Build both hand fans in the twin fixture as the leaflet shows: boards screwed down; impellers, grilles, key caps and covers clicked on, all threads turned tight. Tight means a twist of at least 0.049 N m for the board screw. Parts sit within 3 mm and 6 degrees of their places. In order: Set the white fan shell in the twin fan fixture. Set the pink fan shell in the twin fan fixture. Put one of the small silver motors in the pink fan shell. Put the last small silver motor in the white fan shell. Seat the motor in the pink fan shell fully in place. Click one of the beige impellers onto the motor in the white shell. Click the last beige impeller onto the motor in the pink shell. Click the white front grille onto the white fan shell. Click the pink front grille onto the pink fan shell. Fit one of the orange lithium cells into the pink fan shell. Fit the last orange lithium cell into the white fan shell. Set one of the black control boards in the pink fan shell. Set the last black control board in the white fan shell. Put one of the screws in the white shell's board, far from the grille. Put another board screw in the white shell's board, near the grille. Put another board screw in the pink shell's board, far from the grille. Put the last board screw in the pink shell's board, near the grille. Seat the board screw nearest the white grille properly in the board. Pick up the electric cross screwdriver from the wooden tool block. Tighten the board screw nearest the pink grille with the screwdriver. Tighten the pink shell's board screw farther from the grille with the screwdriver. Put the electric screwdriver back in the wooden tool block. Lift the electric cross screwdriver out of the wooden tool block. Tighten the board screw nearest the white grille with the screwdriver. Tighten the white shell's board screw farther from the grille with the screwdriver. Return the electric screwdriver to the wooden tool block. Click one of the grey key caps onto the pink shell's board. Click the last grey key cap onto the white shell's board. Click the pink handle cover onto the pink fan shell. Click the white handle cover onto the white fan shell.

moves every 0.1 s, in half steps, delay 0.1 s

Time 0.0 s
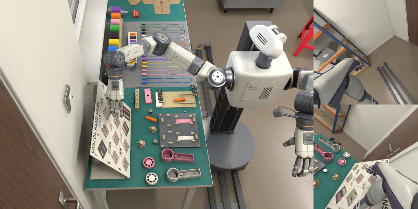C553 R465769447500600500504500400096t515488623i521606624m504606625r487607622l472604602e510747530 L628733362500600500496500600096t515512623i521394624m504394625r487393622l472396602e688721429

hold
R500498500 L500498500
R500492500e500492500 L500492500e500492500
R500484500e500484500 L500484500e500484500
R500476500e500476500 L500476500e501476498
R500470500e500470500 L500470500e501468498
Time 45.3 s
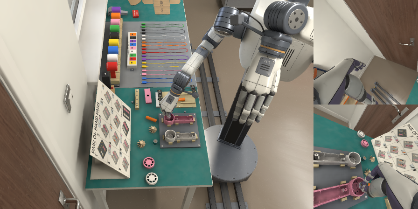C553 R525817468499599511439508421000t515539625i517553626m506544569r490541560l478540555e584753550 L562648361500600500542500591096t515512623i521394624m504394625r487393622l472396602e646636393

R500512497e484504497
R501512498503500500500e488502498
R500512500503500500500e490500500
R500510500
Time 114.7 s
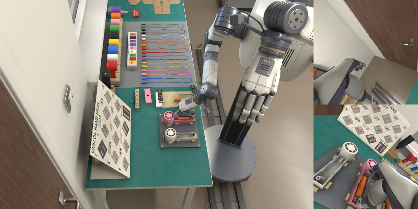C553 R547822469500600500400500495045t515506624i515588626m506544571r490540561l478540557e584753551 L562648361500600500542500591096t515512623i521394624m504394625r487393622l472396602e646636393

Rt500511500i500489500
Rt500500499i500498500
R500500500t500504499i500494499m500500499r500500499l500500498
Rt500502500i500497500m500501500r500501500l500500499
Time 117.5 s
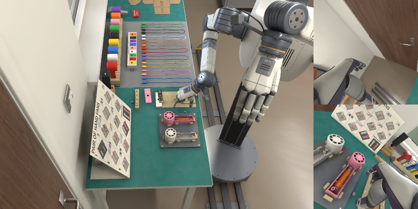C553 R545819488500600500400500491052t515501625i515593625m506544575r490540566l478539560e581737566 L562647362500600500542500591096t515512623i521394624m504394625r487393622l472396602e646636393

R493496572500494500500e466426539
R496498540e450454521
R503502513500498497500e406474501
R506504508e336472480
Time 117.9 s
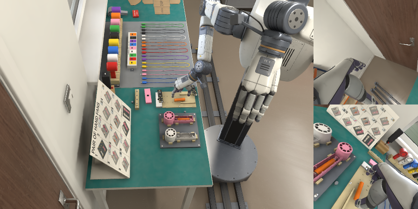C553 R543818503500600499401500487052t515501624i515593625m506544575r490540566l478539560e575722575 L562648362500600500542500591096t515512623i521394624m504394625r487393622l472396602e646636393

R498500519e306464456
R488498521502500501500e367472461
Re446486481
R502498501
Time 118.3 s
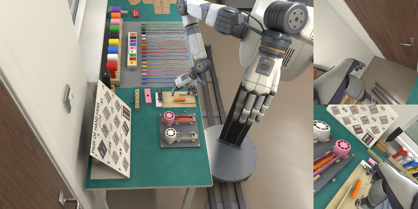C553 R543818506501600499401501486052t515501624i515593625m506544575r490540566l478539560e545716569 L561648361500600500542500591096t515512623i521394624m504394625r487393622l472396602e647636393

hold
hold
hold
hold
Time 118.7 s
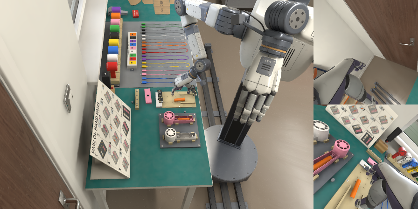C553 R543818506501600500401501486052t515501624i515593625m506544575r490540566l478539560e544716568 L562647362500600500542500591096t515512623i521394624m504394625r487393622l472396602e646636393

R496502499
hold
hold
hold
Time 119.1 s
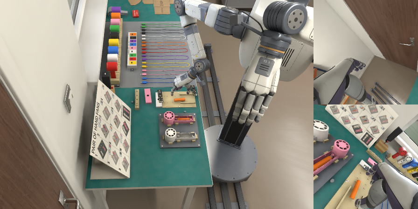C553 R542818506501600500401501486052t515501624i515593625m506544575r490540566l478539560e543716568 L561648361500600500542500591096t515512623i521394624m504394625r487393622l472396602e646636393

hold
R500504500
R501518498
R503534500502500501500
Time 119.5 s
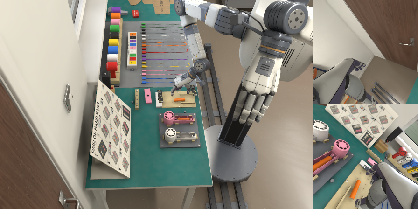C553 R543818506501600500401501486052t515501624i515593625m506544575r490540566l478539560e544716568 L561648361500600500542500591096t515512623i521394624m504394625r487393622l472396602e646636393

R501546498
R501552498
R501544498499498502500e513530490
R500530500
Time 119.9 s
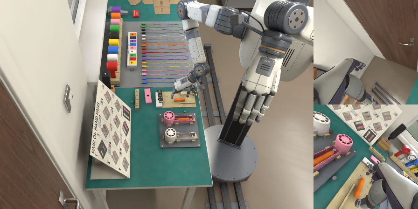C553 R543826506500600500401500486052t515501624i515593625m506544575r490540566l478539560e548723567 L562648361500600500542500591096t515512623i521394624m504394625r487393622l472396602e646636393

R500514500500500500500
R500506500
hold
Rt500505500i500495500
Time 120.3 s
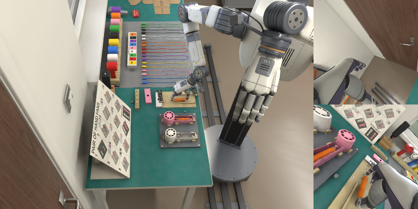C553 R543831506500600500401500486052t515501624i515593625m506544575r490540566l478539560e549725566 L562648361500600500542500591096t515512623i521394624m504394625r487393622l472396602e646636393

hold
Rt500505500i500495500
Rt500505500i500495500
Rt500505500i500495500
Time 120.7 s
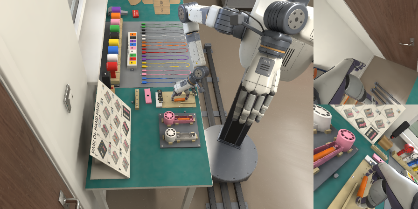C553 R543831506500600500401500486045t515506624i515588625m506544575r490540566l478539560e549725566 L562648361500600500542500591096t515512623i521394624m504394625r487393622l472396602e646636393

Ri500495500
Rt500501500i500498500m500500499
Rt500506500i501494500m500500498r500500499l501500499
Rt500510500i501490500m500500497r500500497l501500497
Rt501512500i501488500m500500497
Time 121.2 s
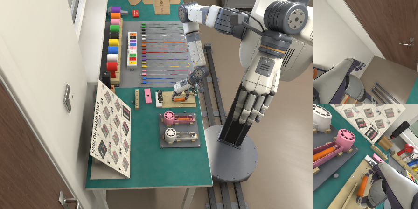C553 R543831506500600500401500486041t515508624i515585625m506544573r490540565l479539559e549725566 L562648361500600500542500591096t515512623i521394624m504394625r487393622l472396602e646636393

Rt501512499i501488499m500500497r500500497
Rm500500497r500500497l501500497
Rm500500497
Rt500512499m500500497r500500497
Rm500500497r500500497l500500498
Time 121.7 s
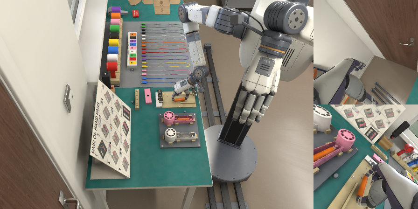C553 R543831506500600500401500486040t515509624i515584625m506544569r490540561l479539555e549725566 L562648361500600500542500591096t515512623i521394624m504394625r487393622l472396602e646636393

hold
Rm500500497r500501497l500501498
hold
R502498501
Rm500501498r499501499l500501499
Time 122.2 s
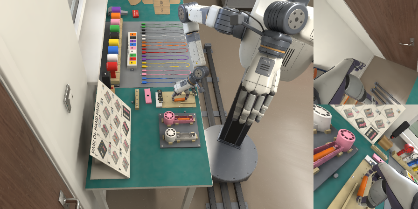C553 R543831506500600500401500486040t515509624i515584625m506544565r490541557l479540552e549725566 L562648361500600500542500591096t515512623i521394624m504394625r487393622l472396602e646636393

hold
hold
R500482497t501512500r500502499l500501499
R500466490
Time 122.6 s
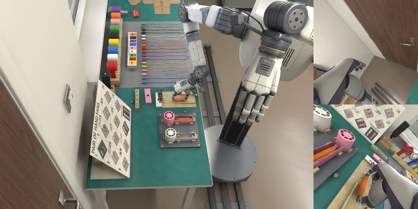C553 R543830506500600500401500486040t515509624i515584625m506545563r490541557l478541552e549725567 L562648361500600500542500591096t515512623i521394624m504394625r487393622l472396602e646636393

R502452468
R503450446500502500500
R506446420500504500500e497532482
R507452405500506500500e504554470
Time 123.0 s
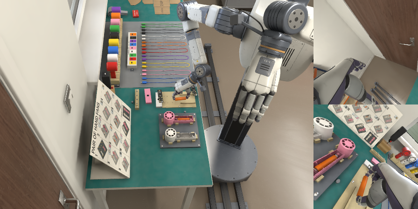C553 R543822500500600500401500486041t515509625i515584625m506545563r490543556l478542551e547724567 L562648362500600500542500591096t515512623i521394624m504394625r487393622l472396602e646636393

R508460395500506500500e514574457
R509472391e523586446
R509486388500504500500e527596432
R509498388500504500500e527596419
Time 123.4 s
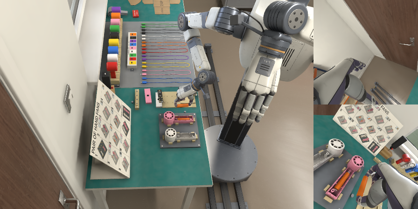C553 R545814480500600500400500490041t515509625i515584625m506545563r490543556l478542551e550737559 L561648361500600500542500591096t515512623i521394624m504394625r487393622l472396602e646636393

R507506387498504499500e529590410
R507512387498504499500e528582402
R509518391498504499500e528570399
R507522400500504500500e524558404
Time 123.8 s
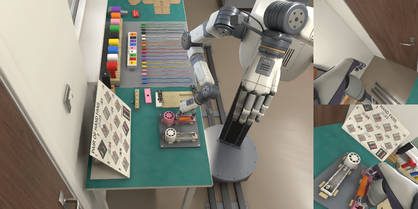C553 R547815458500600500400500493041t515509625i515584625m506545563r490543556l478542551e556755541 L562648361500600500542500591096t515512623i521394624m504394625r487393622l472396602e646636393

R505526427500504500500e520538428
R503526456
R501516483
hold
